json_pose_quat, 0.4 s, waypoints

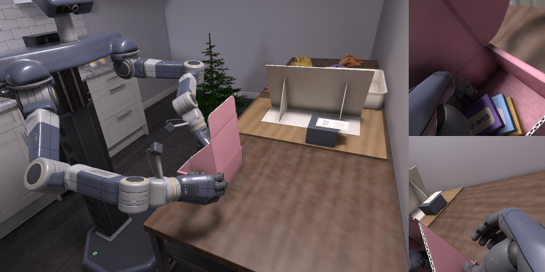R 668 -128 129, -17 88 -44, 98 19 0, 34, tips 14 24 124, 21 73 126, 4 73 125, -13 73 122, -27 75 110. L 593 -1 49, -2 0 -100, -97 23 2, 48, tips 14 -13 124, 20 -75 125, 4 -76 123, -12 -76 121, -27 -73 109. Base. Camera 968 -622 587, -46 74 -49, 87 49 -8
{"right": {"position": [0.668, -0.128, 0.129], "rotation": [0.407, -0.538, -0.657, -0.337], "gripper": 0.034, "thumb": [0.014, 0.024, 0.124], "index": [0.021, 0.073, 0.126], "middle": [0.004, 0.073, 0.125], "ring": [-0.013, 0.073, 0.122], "little": [-0.027, 0.075, 0.110]}, "left": {"position": [0.593, -0.001, 0.049], "rotation": [0.008, 0.620, -0.785, -0.005], "gripper": 0.048, "thumb": [0.014, -0.013, 0.124], "index": [0.020, -0.075, 0.125], "middle": [0.004, -0.076, 0.123], "ring": [-0.012, -0.076, 0.121], "little": [-0.027, -0.073, 0.109]}, "base": [0.000, 0.000, 0.000]}

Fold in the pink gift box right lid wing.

{"right": {"position": [0.658, -0.094, 0.148], "rotation": [0.432, -0.494, -0.688, -0.309], "gripper": 0.038, "thumb": [0.015, 0.020, 0.125], "index": [0.021, 0.072, 0.126]}, "left": {"position": [0.590, 0.001, 0.034], "rotation": [0.016, 0.620, -0.784, -0.014], "gripper": 0.033, "thumb": [0.016, -0.041, 0.118], "index": [0.020, -0.063, 0.123], "middle": [0.004, -0.071, 0.124], "ring": [-0.012, -0.074, 0.121], "little": [-0.027, -0.074, 0.109]}, "base": [0.000, 0.000, 0.001]}
